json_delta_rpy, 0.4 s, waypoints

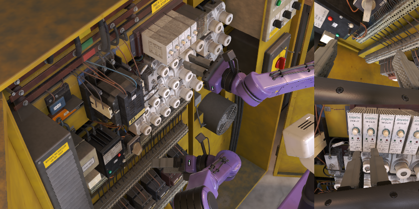R 530 -118 1399, 100 6 -5, 7 -97 22, 16. L 507 60 1092, 85 46 -26, 1 -49 -87, 94. Camera -92 671 2351, 46 -47 -75, -76 -65 -6

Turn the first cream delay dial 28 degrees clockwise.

{"right": {"position": {"x": 13.3, "y": 22.8, "z": 24.8}, "rotation": {"roll": -1.1, "pitch": -3.0, "yaw": -2.6}}, "left": {"position": {"x": 0.0, "y": -0.4, "z": 0.1}}}
